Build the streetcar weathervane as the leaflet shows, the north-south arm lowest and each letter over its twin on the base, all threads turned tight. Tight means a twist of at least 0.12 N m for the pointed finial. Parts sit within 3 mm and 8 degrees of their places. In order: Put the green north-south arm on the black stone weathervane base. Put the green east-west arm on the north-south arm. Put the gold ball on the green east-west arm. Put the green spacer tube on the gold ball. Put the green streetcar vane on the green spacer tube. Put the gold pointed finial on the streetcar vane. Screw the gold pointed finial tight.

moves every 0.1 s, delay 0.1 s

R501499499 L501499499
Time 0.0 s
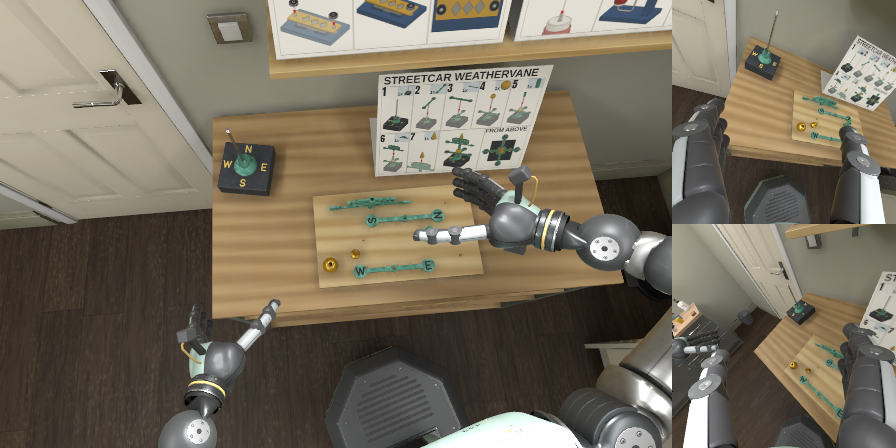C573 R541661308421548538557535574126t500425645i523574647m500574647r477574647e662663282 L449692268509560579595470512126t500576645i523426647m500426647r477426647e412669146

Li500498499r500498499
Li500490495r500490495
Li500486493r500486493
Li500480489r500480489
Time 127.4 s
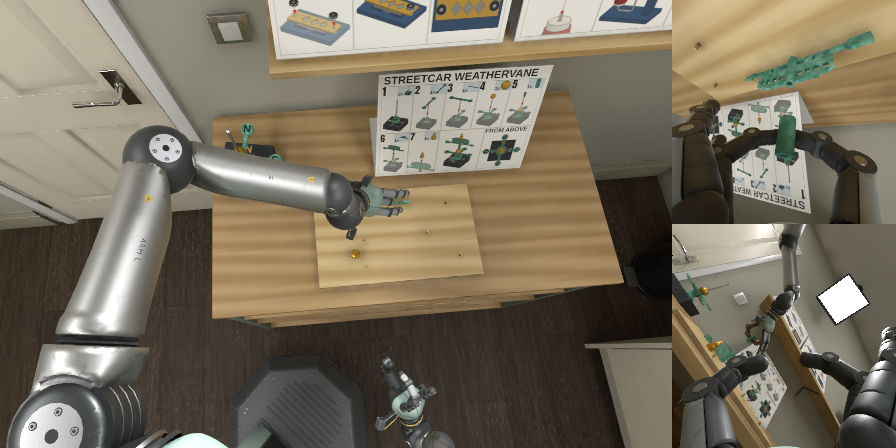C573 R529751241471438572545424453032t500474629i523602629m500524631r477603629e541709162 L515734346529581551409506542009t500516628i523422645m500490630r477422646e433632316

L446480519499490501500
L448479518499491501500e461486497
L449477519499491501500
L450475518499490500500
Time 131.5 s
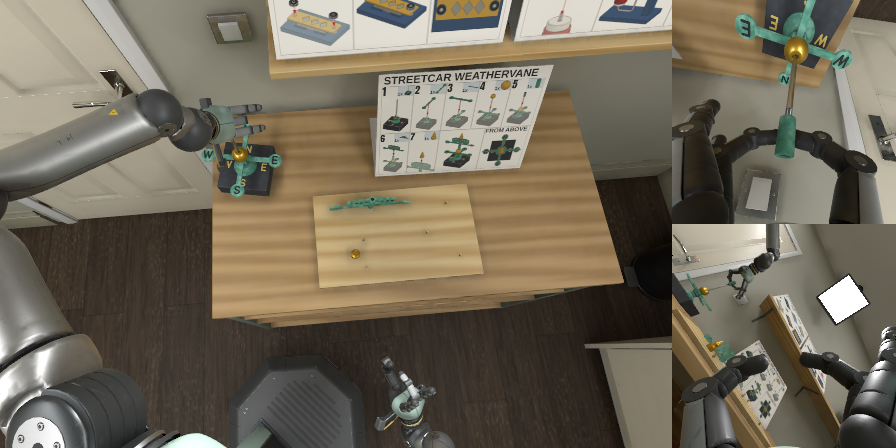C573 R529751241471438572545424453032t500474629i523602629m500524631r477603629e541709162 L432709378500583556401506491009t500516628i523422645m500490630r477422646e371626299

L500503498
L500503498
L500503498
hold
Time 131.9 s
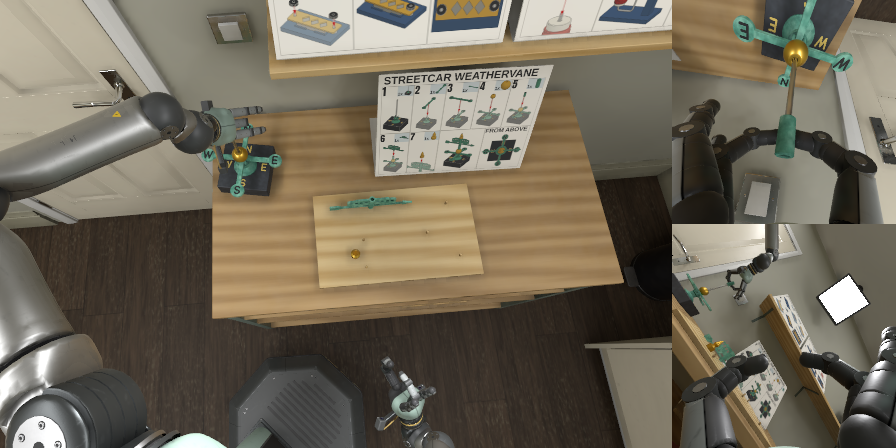C573 R529751241471438572545424453032t500474629i523602629m500524631r477603629e541709162 L432711378500583556401506491009t500516628i523422645m500490630r477422646e371626299

hold
hold
L500501498
L500504498
L500509498
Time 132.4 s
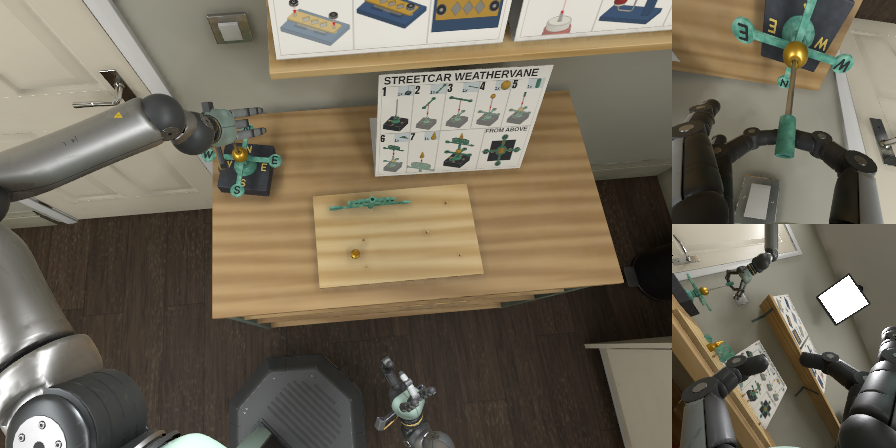C573 R529751241471438572545424453032t500474629i523602629m500524631r477603629e541709162 L432712378500583556401506491009t500516628i523422645m500490630r477422646e371626300

L500514498
L500519498
L500525498
L500528498
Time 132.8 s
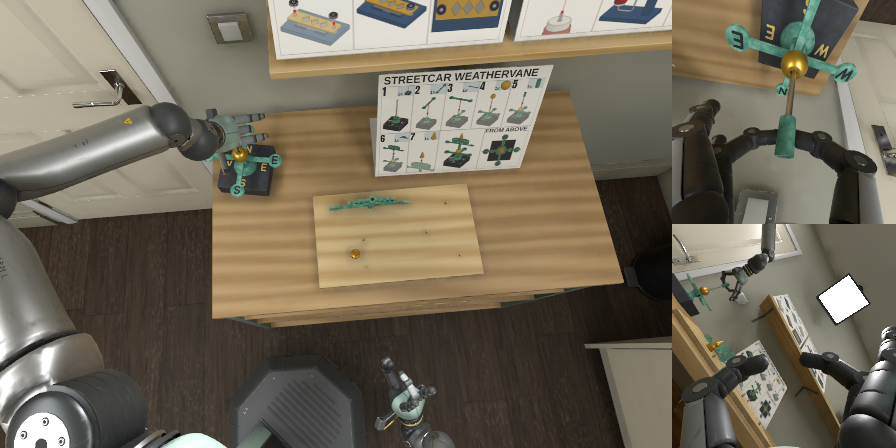C573 R529751241471438573545424453032t500474629i523602629m500524631r477603629e541709162 L432719378500583556401506491009t500516628i523422645m500490630r477422646e372627301

L500529498
L500526498
L500521498
L500515498
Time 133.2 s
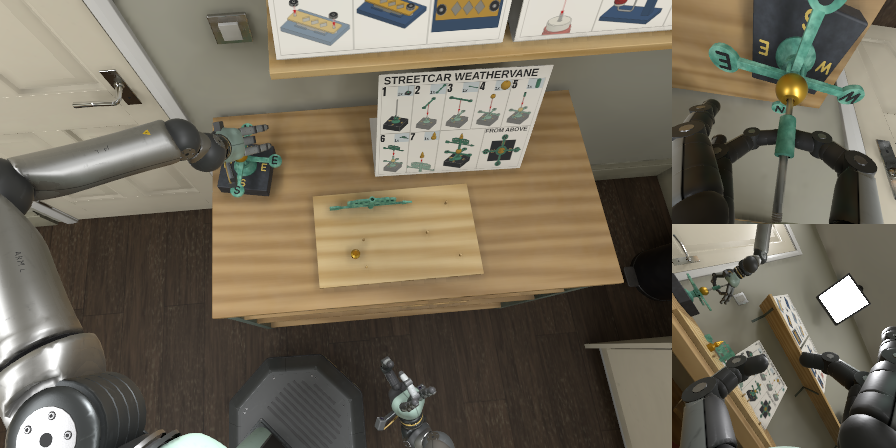C573 R529751241471438573545424453032t500474629i523602629m500524631r477603629e541709162 L432732378500583556401505491009t500516628i523422645m500490630r477422646e376630303

L500511498
L500506498
hold
L500499498
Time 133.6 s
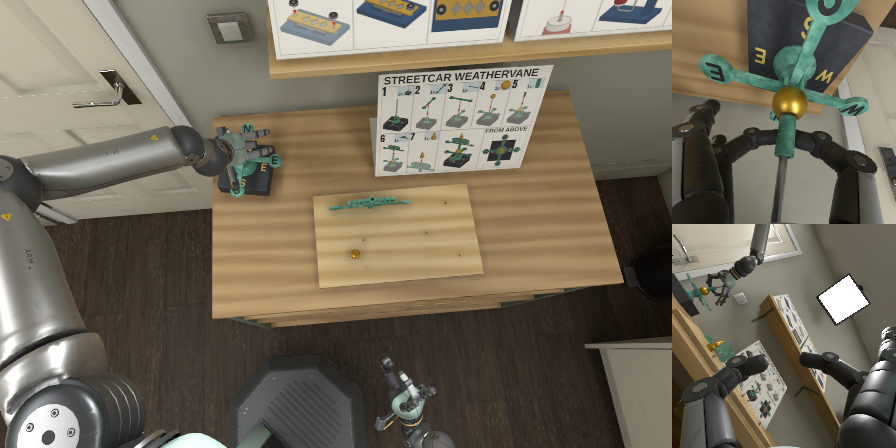C573 R529751241471438573545424453032t500474629i523602629m500524631r477603629e541709162 L432736378500583556401505492009t500516628i523422645m500490630r477422646e378631304

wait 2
L500498499t500495498m500508496
Lt500501500m500501500
Lm500499500
L500498497
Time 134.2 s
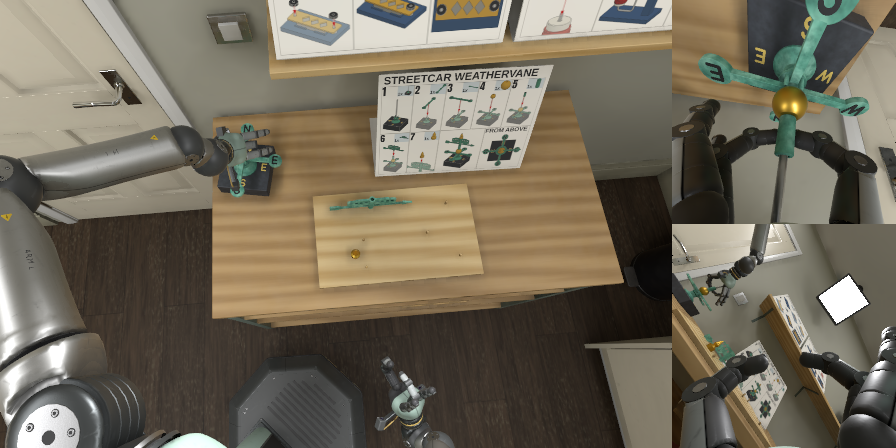C573 R529751241471438572545424453032t500474629i523602629m500524631r477603629e541709162 L432737378500583556401505492010t500517629i523422645m500489631r477422646e378631304

L500494494t500501499m500500499
L501488489i500498499m500499499r500498499
L501480480t500505500i500497499m500496499r500497499
L502474472500502500500t500509500i500486493m500490499r500486492
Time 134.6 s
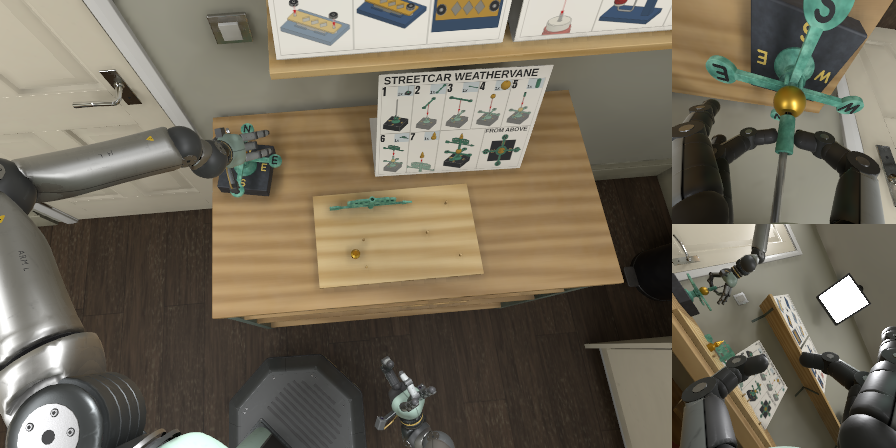C573 R529751241471438573545424453032t500474629i523602629m500524631r477603629e541709162 L432733375500583556401506492015t500519628i523422644m500486631r477422645e376631303

L512475468501511500500i500483491m500490500r500483490
L525482467502522501500t500504500i500484490r500483489
L540500475503528501500i500489491m500497500r500488491
L551516485503530500500r500492493
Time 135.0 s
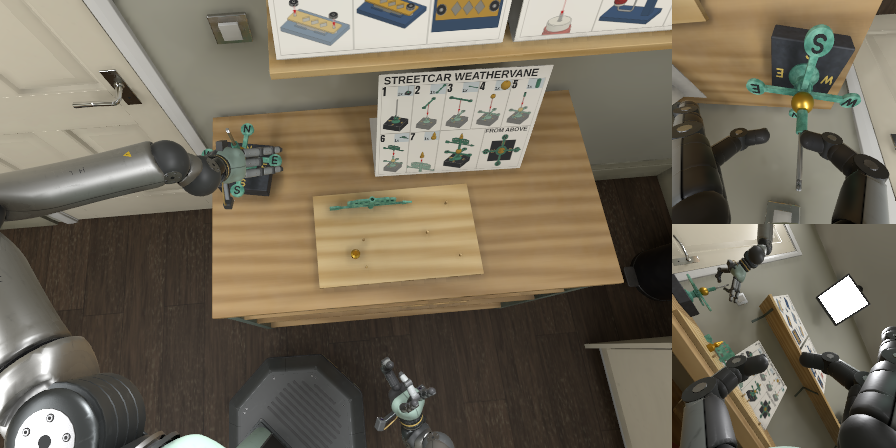C573 R529751240471438572545424453032t500474629i523602629m500524631r477603629e541709162 L440725362512582556401505514031t500526628i523404635m500477630r477405635e367630297

L555525491502530499500i500494494r500495495
L557526494502531498500t500499501r500496497
L557524493501532498500
L557519492501532499500i500494495
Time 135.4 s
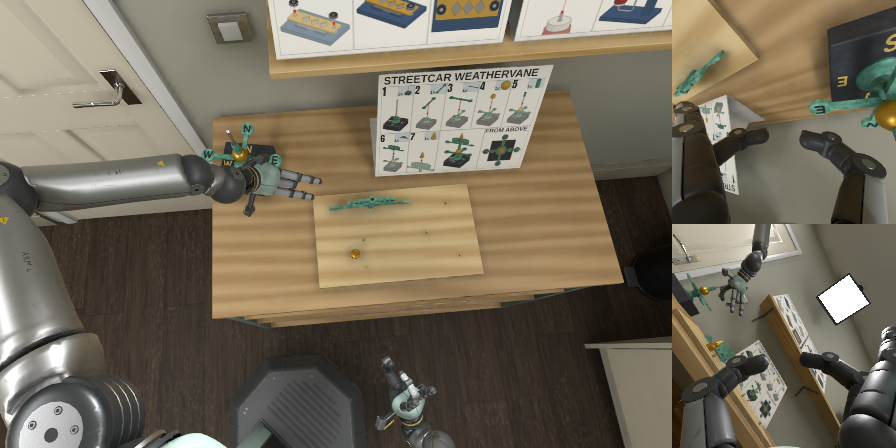C573 R530751241471438573545424453032t500474629i523602629m500524631r477603629e541709163 L464736358537581546418505556031t500525629i523403634m500477630r477398629e376633303

L559514490501532500500
L561509489501532500500e549504520
L561506487500532501500
L559505487501531502500
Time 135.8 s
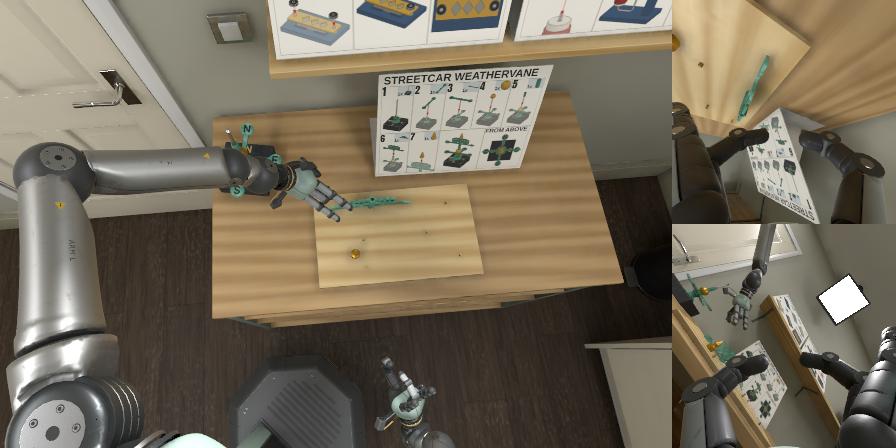C573 R529751241471438573545424453032t500474629i523602629m500524631r477603629e541709162 L491742353554581524454505588030t500525629i523398630m500477630r477397629e394636311

L550511487501528502500
L538515490501522501500
L523516494501515500500
L513514497501510500500
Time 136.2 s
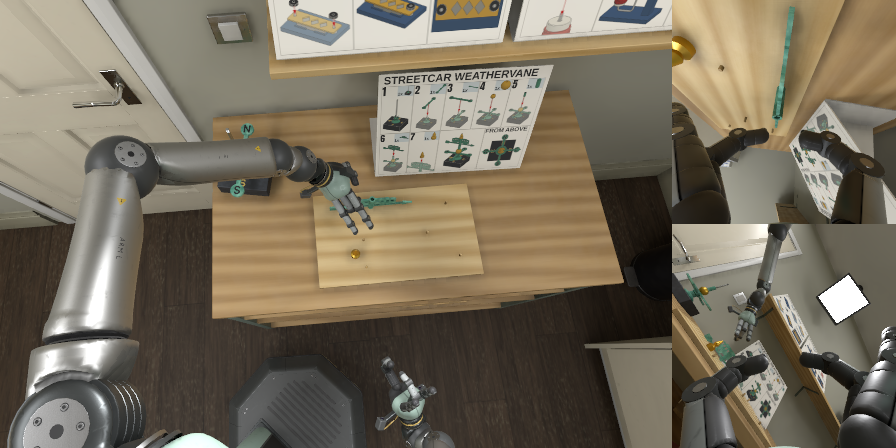C573 R530751241471438573545424453032t500474629i523602629m500524631r477603629e541709162 L510747349557582505487503599030t500525629i523398630m500477630r477398629e416639315

L504508499
L501501499
hold
hold
